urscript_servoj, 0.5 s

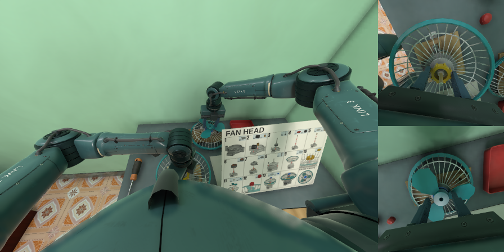R joints 90 28 -117 73 -82 64 -132, 544 -187 873, 0 -1 -100, -7 -100 1, 52. L joints 65 14 -90 114 65 -94 155, 295 -16 892, 0 0 -100, 83 -56 0, 50. Torso joints 444. Base. Head -8 48. Camera 107 -11 1370, 66 -9 -74, -14 -99 0
servoj([1.5731, 0.4824, -2.0504, 1.2753, -1.4266, 1.1199, -2.3063]) # right
rq_move(135) # right
servoj([1.1258, 0.2408, -1.5769, 1.9895, 1.1285, -1.6372, 2.7048]) # left
rq_move(140) # left
set_torso([0.444])
set_base([0.000, 0.000, 0.0000])
set_head([-0.1413, 0.8362])

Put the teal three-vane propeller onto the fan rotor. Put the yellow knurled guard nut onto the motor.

servoj([1.5736, 0.4833, -2.0498, 1.2767, -1.4273, 1.1204, -2.3142]) # right
rq_move(228) # right
servoj([1.1182, 0.2421, -1.5842, 1.9832, 1.1175, -1.6284, 2.7004]) # left
rq_move(162) # left
set_base([0.000, 0.000, -0.0001])
